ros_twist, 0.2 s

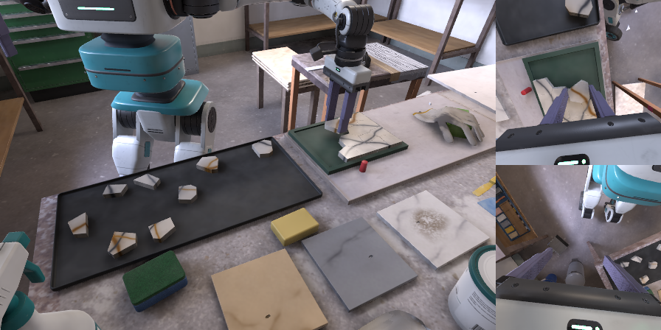R 321 -189 291, 0 0 -100, 0 100 0, 128. L 128 622 68, 1 0 -100, -85 -53 -1, 52. Camera 870 540 508, -75 -17 -64, -21 98 -2

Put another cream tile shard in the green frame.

right_twist: {linear: {x: 0.000, y: 0.000, z: 0.000}, angular: {x: 0.00, y: 0.00, z: 0.00}}
right_gripper: {position: 0.128}
left_twist: {linear: {x: -0.030, y: 0.021, z: -0.009}, angular: {x: 0.01, y: 0.00, z: -0.21}}
left_gripper: {position: 0.048}
